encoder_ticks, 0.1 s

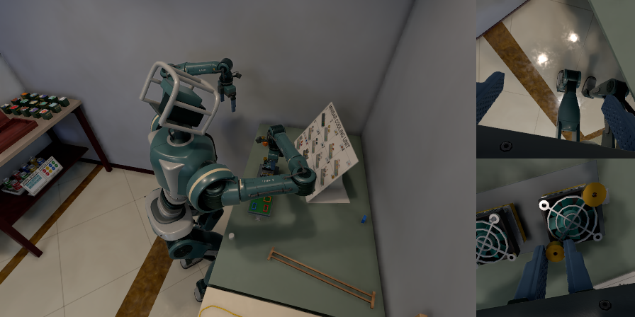R joints 92 28 -92 102 -88 88 -59, 432 -74 104, 0 0 -100, 72 69 0, 20. L joints 135 61 -112 110 -64 101 -133, 385 288 280, 0 0 -100, 0 -100 0, 110. Torso joints 295. Base. Camera -154 -761 1011, 35 63 -69, 86 -51 -2
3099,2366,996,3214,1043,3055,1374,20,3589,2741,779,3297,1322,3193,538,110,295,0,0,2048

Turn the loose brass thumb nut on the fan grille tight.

3102,2363,988,3211,1047,3048,1703,0,3588,2743,778,3299,1320,3191,537,110,296,0,0,2048
